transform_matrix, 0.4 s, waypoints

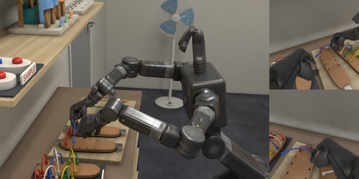R 633 160 101, 10 46 -88, 97 -23 -1, 0, tips 15 36 124, 16 58 126, 6 45 63, -10 43 56, -22 42 51. L 555 324 151, -7 -47 -88, -99 15 0, 9, tips 15 -29 124, 15 -64 125, 6 -43 74, -10 -40 66, -22 -39 59. Base. Camera 469 1746 911, -6 -93 -37, -100 5 3
right matrix: 0.202 0.974 0.101 0.633 0.858 -0.226 0.462 0.160 0.473 -0.007 -0.881 0.101; gripper: 0.000; thumb: 0.015 0.036 0.124; index: 0.016 0.058 0.126; middle: 0.006 0.045 0.063; ring: -0.010 0.043 0.056; little: -0.022 0.042 0.051
left matrix: -0.132 -0.989 -0.068 0.555 -0.873 0.149 -0.465 0.324 0.470 -0.002 -0.883 0.151; gripper: 0.009; thumb: 0.015 -0.029 0.124; index: 0.015 -0.064 0.125; middle: 0.006 -0.043 0.074; ring: -0.010 -0.040 0.066; little: -0.022 -0.039 0.059
base: 0.000 0.000 0.000

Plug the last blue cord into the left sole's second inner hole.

right matrix: 0.198 0.975 0.097 0.631 0.862 -0.220 0.457 0.160 0.467 -0.007 -0.884 0.074; thumb: 0.017 0.045 0.121; index: 0.017 0.049 0.123; ring: -0.010 0.043 0.055
left matrix: -0.132 -0.989 -0.068 0.555 -0.872 0.149 -0.466 0.324 0.471 -0.003 -0.882 0.151; middle: 0.006 -0.043 0.073; ring: -0.010 -0.041 0.066; little: -0.021 -0.039 0.059
